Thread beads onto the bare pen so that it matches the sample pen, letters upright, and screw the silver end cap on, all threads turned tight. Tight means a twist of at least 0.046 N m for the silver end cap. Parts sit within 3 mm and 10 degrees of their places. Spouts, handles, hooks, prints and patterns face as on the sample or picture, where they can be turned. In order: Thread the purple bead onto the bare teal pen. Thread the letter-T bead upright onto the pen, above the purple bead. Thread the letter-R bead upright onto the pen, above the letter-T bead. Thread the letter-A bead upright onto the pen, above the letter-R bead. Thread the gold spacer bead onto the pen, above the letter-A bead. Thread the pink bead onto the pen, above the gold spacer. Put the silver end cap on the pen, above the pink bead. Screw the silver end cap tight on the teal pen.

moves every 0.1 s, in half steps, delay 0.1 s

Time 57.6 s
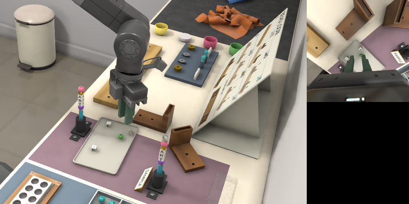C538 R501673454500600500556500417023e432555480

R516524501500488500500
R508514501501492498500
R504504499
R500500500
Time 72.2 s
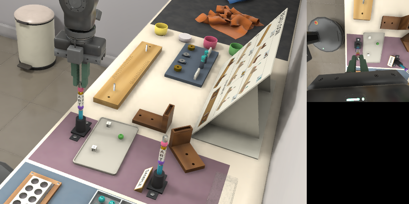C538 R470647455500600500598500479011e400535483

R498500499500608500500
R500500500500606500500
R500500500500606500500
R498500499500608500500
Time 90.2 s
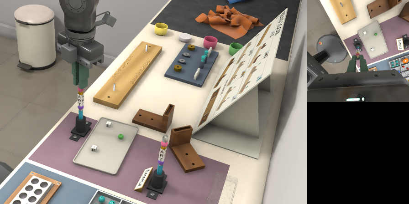C538 R470648455500600500571500430011e400535483

R498500499498606499500
R498500499498606499500
R498498499498606499500
R498498499498606499500
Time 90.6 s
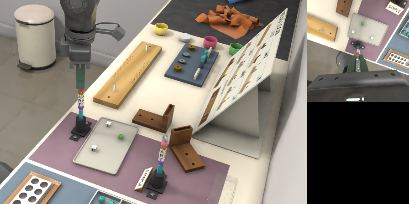C538 R470648455500600500500500400011e400535483

R498500499500606500500
R498500499500598500500
R498500499498582499500
R498500499498554499500
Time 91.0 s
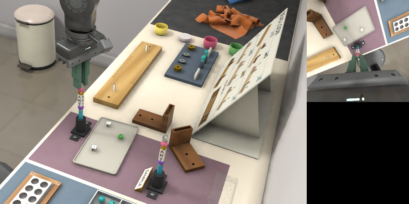C538 R470648455500600500435500424011e400535483

R498500499500524500500
hold
hold
R498500499498528499500
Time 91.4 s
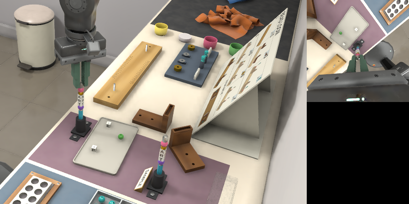C538 R470648455500600500414500449011e400535483

R498500499498558499500
R498500499500582500500
R498500499500594500500
R498500499500586500500
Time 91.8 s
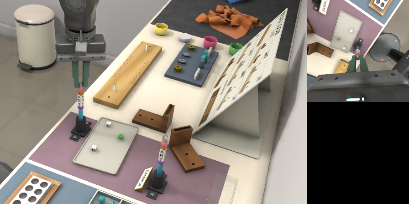C538 R470648455500600500401500486011e400535483

R498500499500570500500
R498500499500540500500
R498500499500514500500
hold
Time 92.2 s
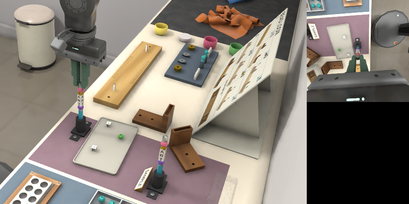C538 R470648455500600500406500535011e400535483

hold
R498500499498500499529
hold
R498500499500500500500
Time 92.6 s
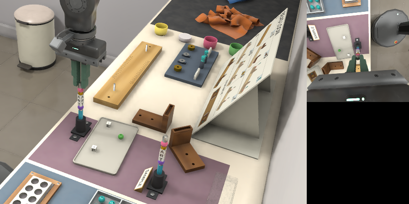C538 R470648455500600500407500536011e400535483

hold
hold
hold
R497492501
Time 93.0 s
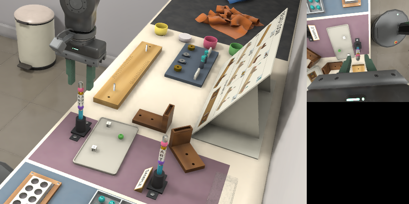C538 R470648455500600500407500536040e400535483

R497482501
R496464501
R490442503
R477436507
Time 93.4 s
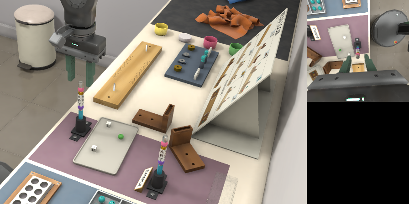C538 R470644455500600500407500537040e398534483

R460444512
R453456514
R458466513
R470476509
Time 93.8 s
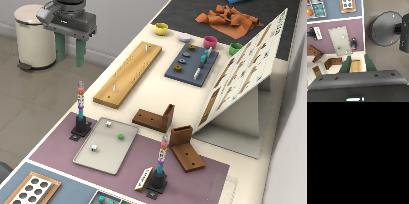C538 R463632457500600500407500536040e385530485

R481484506
R490492503
R496496501
hold
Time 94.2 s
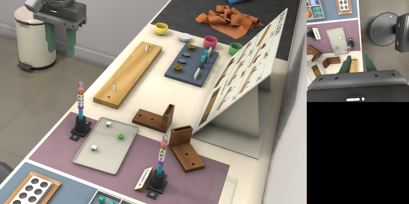C538 R458628459500600500407500536040e380529486

hold
hold
hold
hold
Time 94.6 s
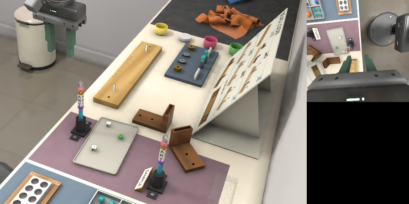C538 R458628459500600500407500536040e379529486

hold
hold
hold
hold
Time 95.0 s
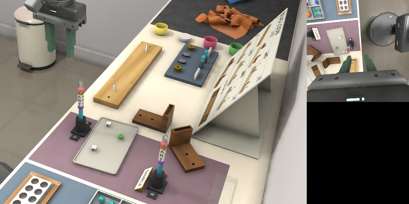C538 R458628459500600500407500536040e379529486

hold
hold
hold
hold
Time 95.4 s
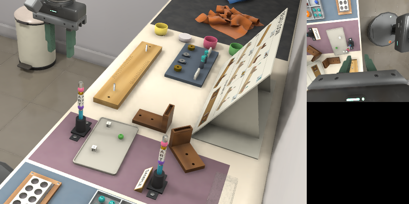C538 R458628459500600500407500536040e379529486

done
